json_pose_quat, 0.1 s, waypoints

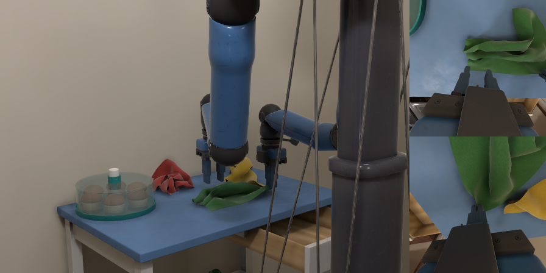R 453 -208 853, -1 -1 -100, 100 0 -1, 2. L 469 7 908, 4 0 -100, -12 -99 0, 36. Base. Camera -984 1012 1401, 81 -55 -20, -56 -83 -3
{"right": {"position": [0.453, -0.208, 0.853], "rotation": [0.000, 0.706, 0.708, -0.005], "gripper": 0.002}, "left": {"position": [0.469, 0.007, 0.908], "rotation": [0.000, 0.998, -0.060, 0.018], "gripper": 0.036}, "base": [0.000, 0.000, 0.000]}

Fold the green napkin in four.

{"right": {"rotation": [-0.003, 0.704, 0.710, -0.003], "gripper": 0.000}, "left": {"position": [0.466, 0.010, 0.903], "rotation": [0.000, 0.985, -0.173, 0.013]}}
